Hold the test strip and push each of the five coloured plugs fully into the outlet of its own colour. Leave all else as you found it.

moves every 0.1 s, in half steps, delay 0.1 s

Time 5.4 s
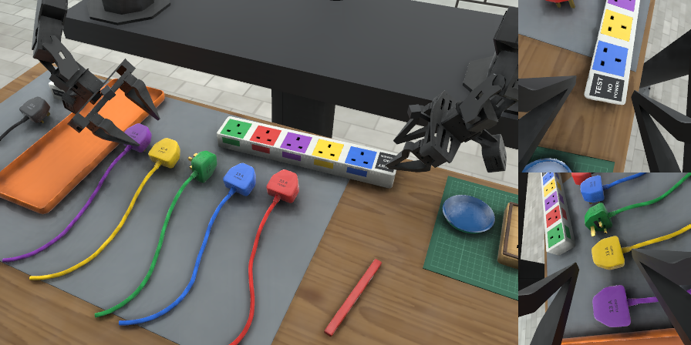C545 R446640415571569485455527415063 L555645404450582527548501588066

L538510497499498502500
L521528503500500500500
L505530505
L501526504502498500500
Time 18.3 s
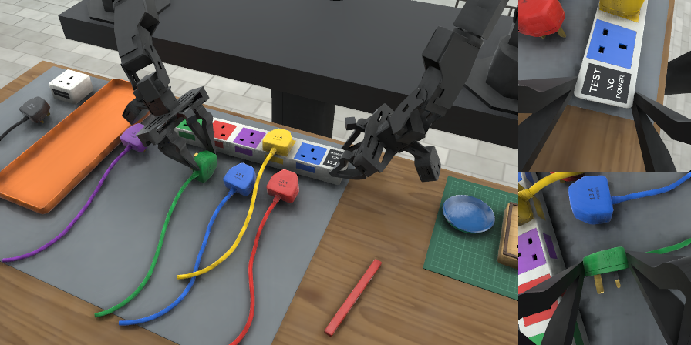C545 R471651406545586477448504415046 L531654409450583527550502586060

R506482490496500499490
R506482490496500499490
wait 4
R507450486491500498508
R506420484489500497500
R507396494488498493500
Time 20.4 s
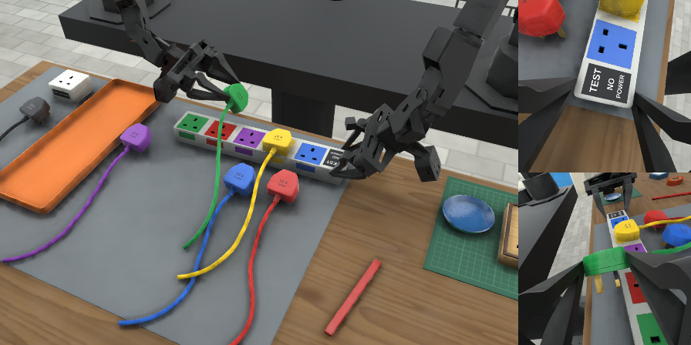C545 R485635437586538466463501407047 L531654409450583527550502586060

hold
hold
hold
R501494498500500498508
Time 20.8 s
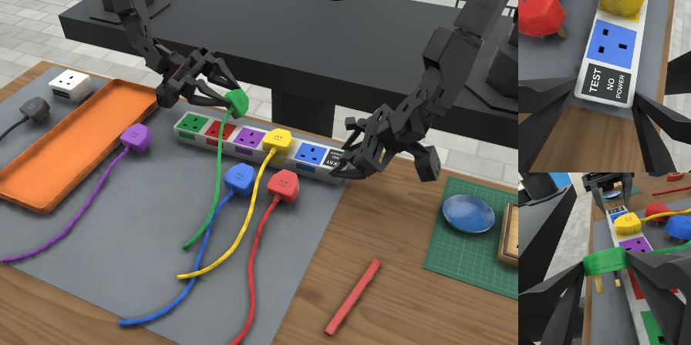C545 R485638437586537465462502408047 L531654409450583527550502586060

R497500497498502500500
R491508498499502504500
R483510504502502516500
R476510510507500529500
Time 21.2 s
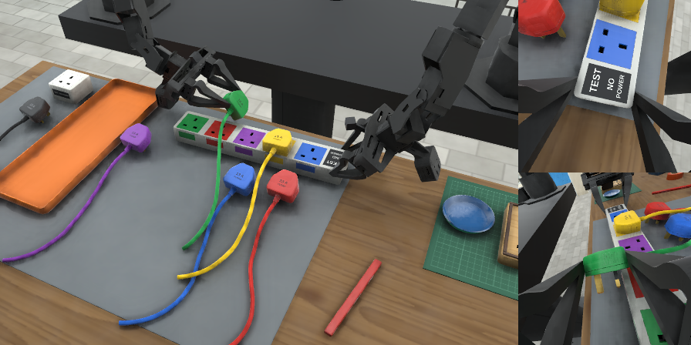C545 R484639437585539465462502408047 L531654409450583527550502586060

R473506509512498538500
R472504503513498544508
R479504499514498550500
R488494495514496556500
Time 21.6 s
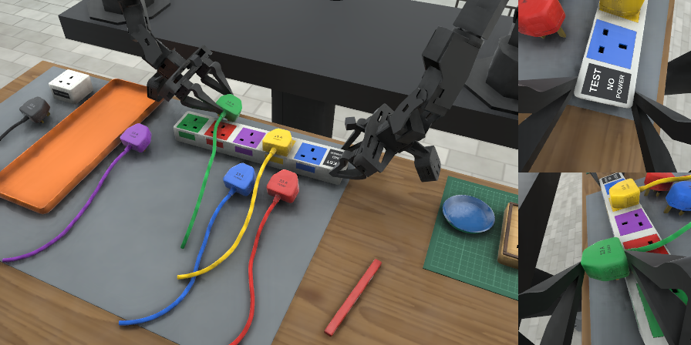C545 R480644440576559471461505408047 L531654409450583527550502586060

R492492494515496560500
R492494492515494562500
R493490487506492550500
R494486485500492533500
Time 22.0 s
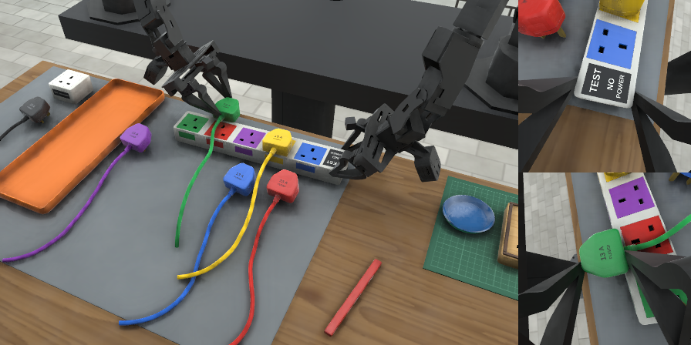C545 R479647442553583482458507409047 L531654409450583527550502586060

hold
hold
hold
R502466491493500498490
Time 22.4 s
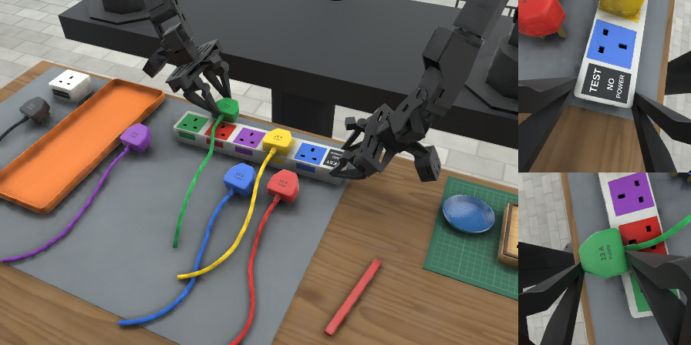C545 R477647441544588484461503408047 L531654409450583527550502586060

R498444492492502494500
R482418486489502490500
R459398477488502486500
R427406463488502486500
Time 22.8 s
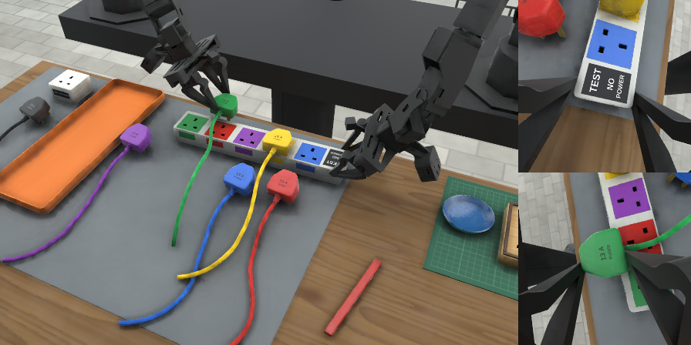C545 R476643441546587483462503408046 L531654409450583527550502586060

R406434453489504488500
R416476459494504491500
R442508473
R474520488499502496500
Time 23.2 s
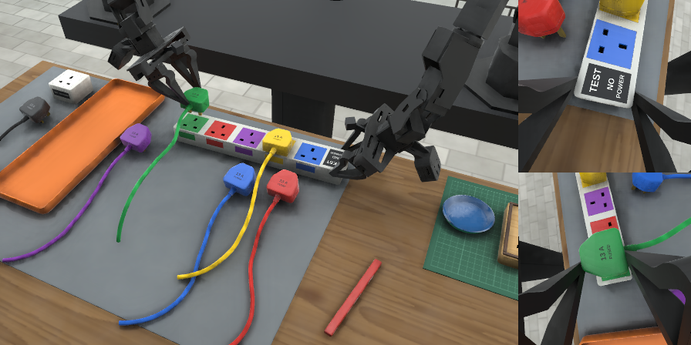C545 R463636435550584480460501408046 L531654409450583527550502586060

R493526498 L495490495
hold
hold
R499496496
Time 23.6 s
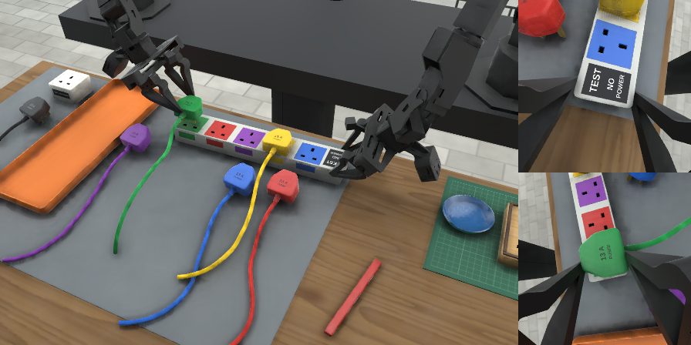C545 R461640434551584480460502408046 L531654409450583527550502586060

hold
hold
hold
hold
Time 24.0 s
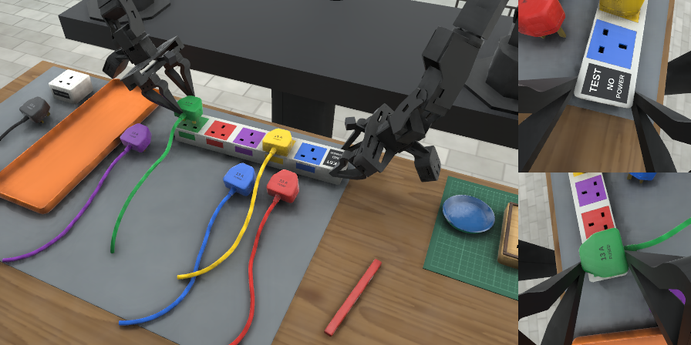C545 R461640435551584480460503408046 L531654409450583527550502586060

hold
hold
R500494492498500499500
R502494491
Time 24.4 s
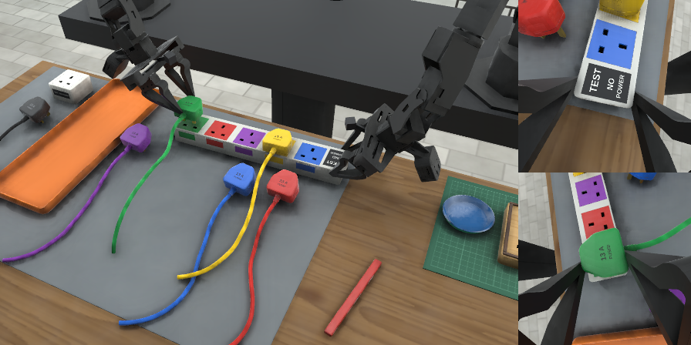C545 R461640435551584480460503408046 L531654409450583527550502586060

R502500491
R500502494498500499500
R500508494498500499500
R501516496500500500500
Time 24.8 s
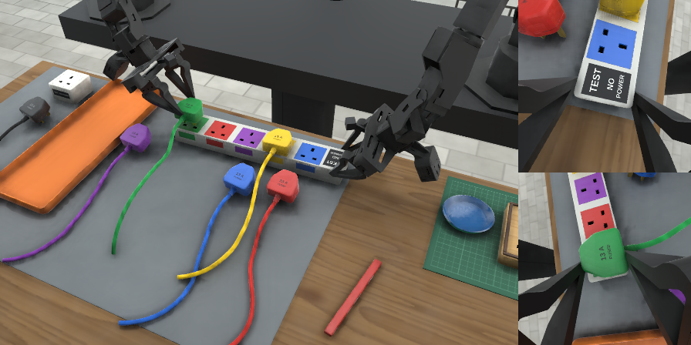C545 R461642435551584481460503408046 L531654409450583527550502586060

R500514498
hold
hold
hold
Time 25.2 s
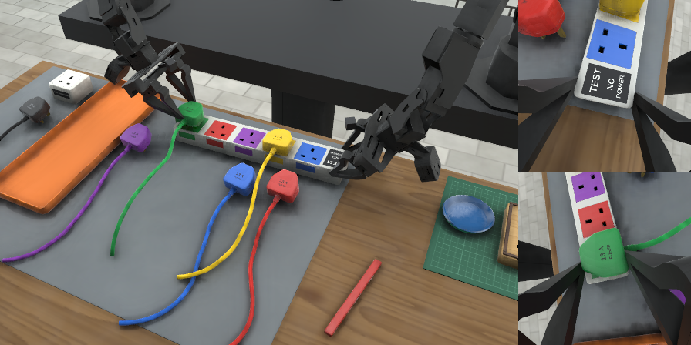C545 R461644434551584481460504409046 L531654409450583527550502586060

R500524508502498500500
R499546521504496499500
R499574537510496500500
R501592553517494504500
R501588555
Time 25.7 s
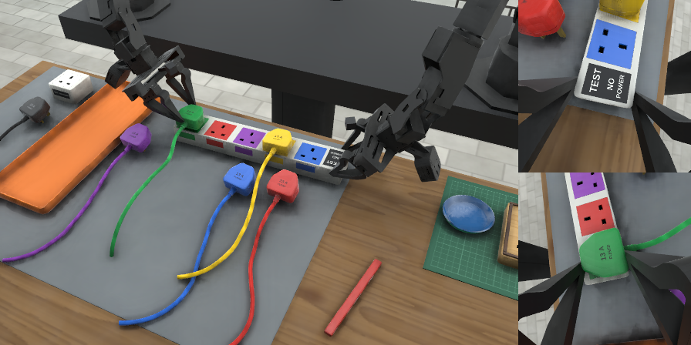C545 R461646434552583480461503408046 L531654409450583527550502586060

R502574549518494506500
R502534524507496504500
R502496500498500500514
R503488495
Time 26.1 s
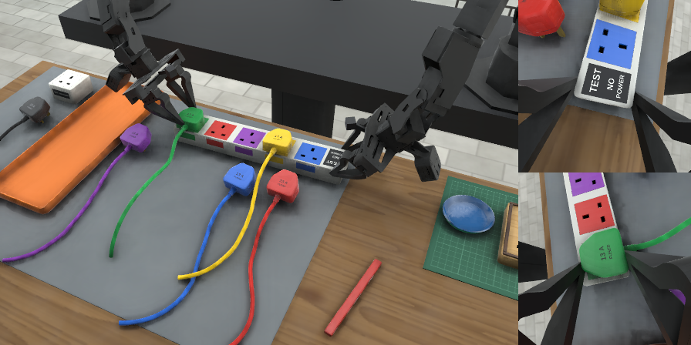C545 R461647434553582480460503408046 L531654409450583527550502587060

R502486493496500499500
R499482488496502499500
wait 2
R498468490
R492452492493500498503
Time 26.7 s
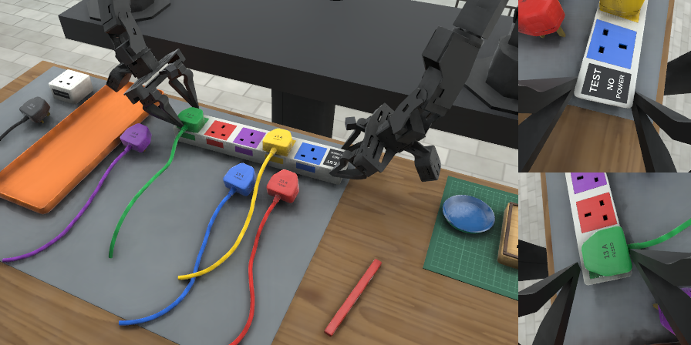C545 R461647435553583480461503408060 L531654409450583527550502587060

R480430484495502495500
R461414477494506493500
R422428468505512486500
R389450458514518480500
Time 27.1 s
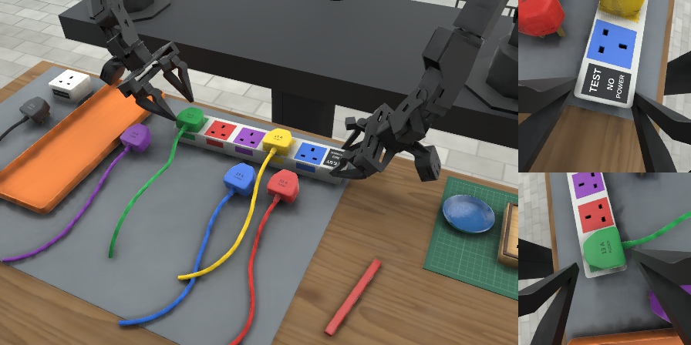C545 R458642435554582481460505409063 L531654409450583527550502587060

R362470450518524475500
R356488451522526472500
R387502460519520477500
R429508470512514483500
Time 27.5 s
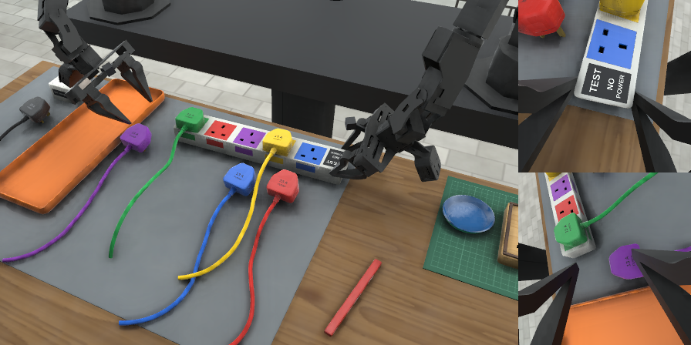C545 R437640429562577484451521416063 L531654409450583527550502587060

R472508478
R501504485500502494500
R509498487
hold
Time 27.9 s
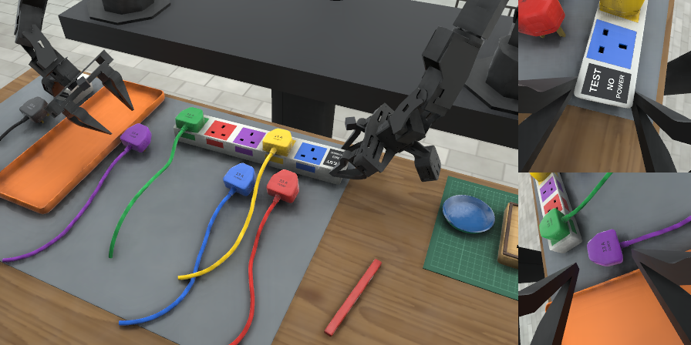C545 R431643427565574485448529419063 L531654409450583527550502587060

hold
hold
R507494488496498499500
R513502486496496499500
R521512485
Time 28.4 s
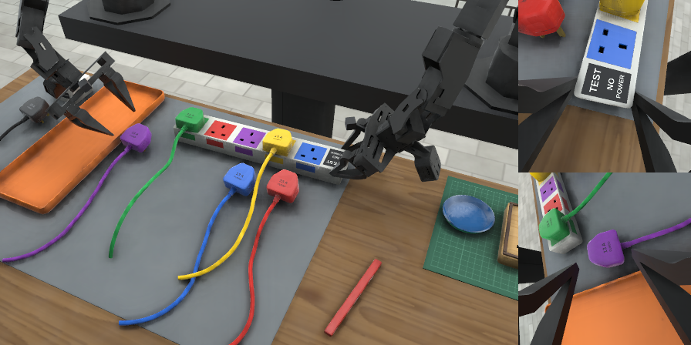C545 R432644427566574485449529419063 L531654409450583527550502587060

R525518484496494499500
R523516484
R517508485
R511498485
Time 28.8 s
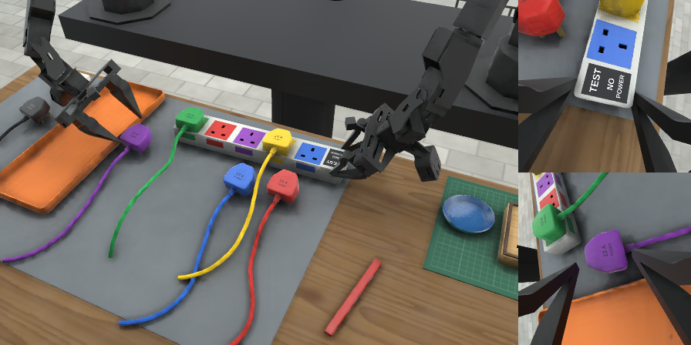C545 R435648426566574488451530418063 L531654409450583527550502587060

R506492484494500500460
R502490485494500500460
R501488485494500501460
R501488487494500501490
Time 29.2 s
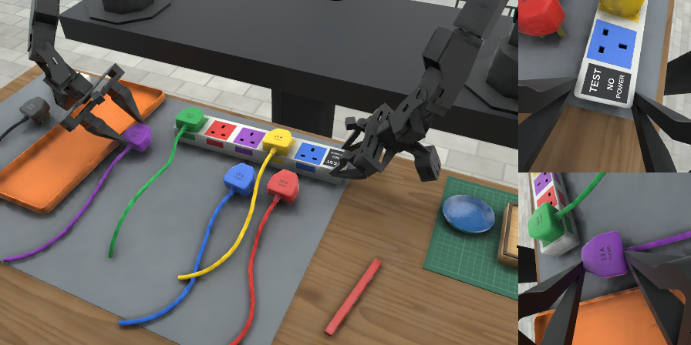C545 R436649426566574487452530418046 L531654409450583527550502587060

R501488487494500501490
R501488487494500501490
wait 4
R502466491490498502500
R505442495486494503500
R511410495479490505500
R523380492473486509500
R560372485469486510500
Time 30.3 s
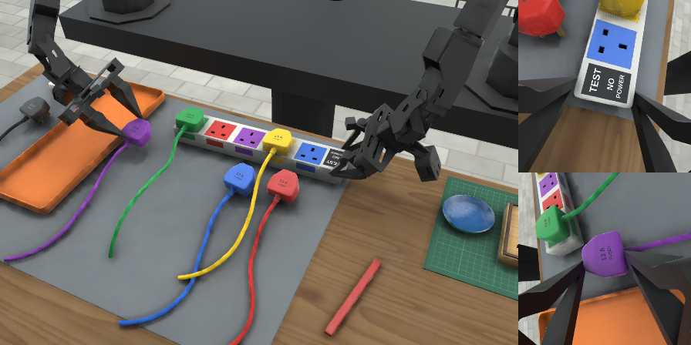C545 R437645426565574486453526415046 L531654409450583527550502587060

R600380481471486509500
R642414481478488510500
R666442481482488509500
R678458477481490507500
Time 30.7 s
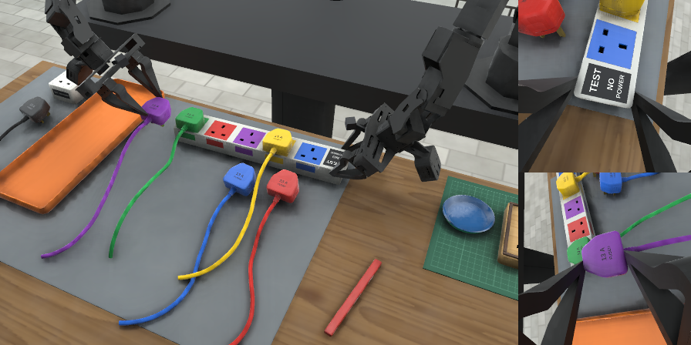C545 R455633425562577484458515410046 L531654409450583527550502587060

R679470474481492505500
R664488474483494504500
R647504476484494504500
R606512480
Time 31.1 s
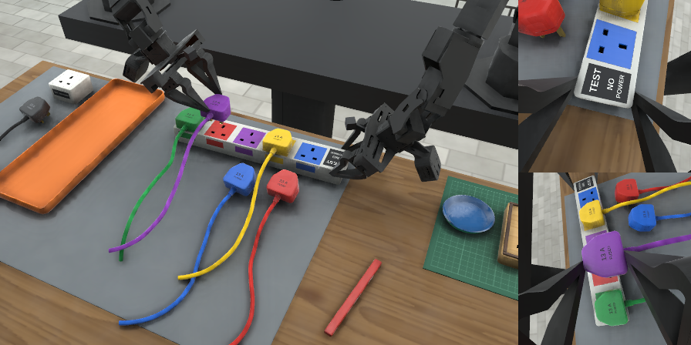C545 R478632423560578482461508408046 L531654409450583527550502587060

R566518484488498501500
R530520488492500500500
R508518492496500499500
R502508493
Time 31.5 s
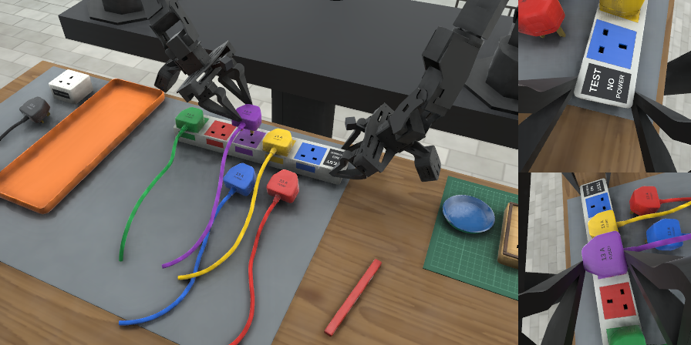C545 R489637423559578480463504407046 L531654409450583527550502587060

hold
hold
hold
R500488494
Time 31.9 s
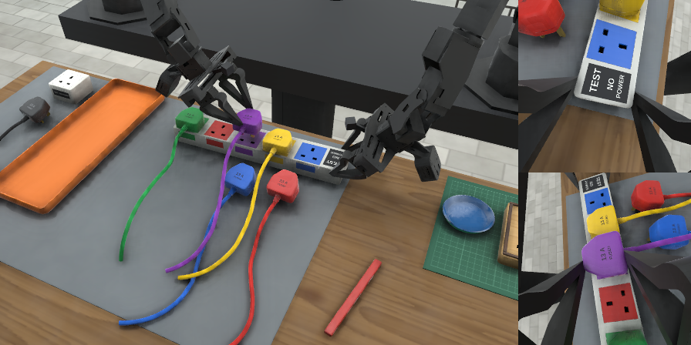C545 R489639423559578481464505407046 L531654409450583527550502587060

hold
hold
R502490491496502499500
R501492489
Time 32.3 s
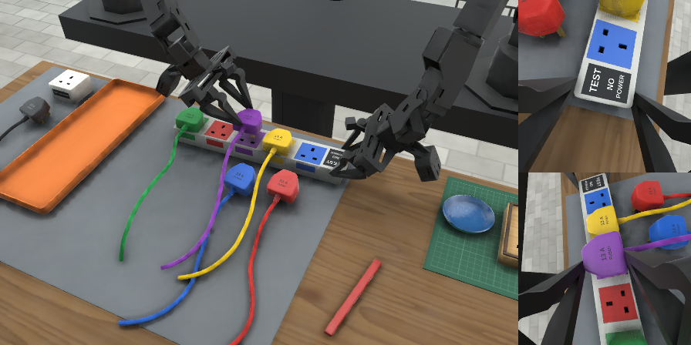C545 R489639423559578481464505407046 L531654409450583527550502587060

R500500492
R500506494498500500500
R499512496
R500516498500500502500
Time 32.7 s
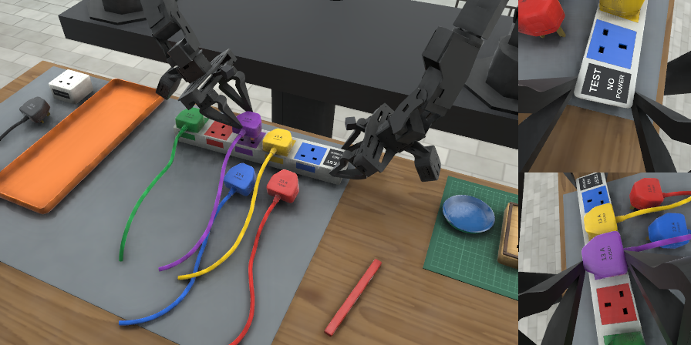C545 R489641423559578480463505407046 L531654409450583527550502587060

R500512500
hold
hold
hold
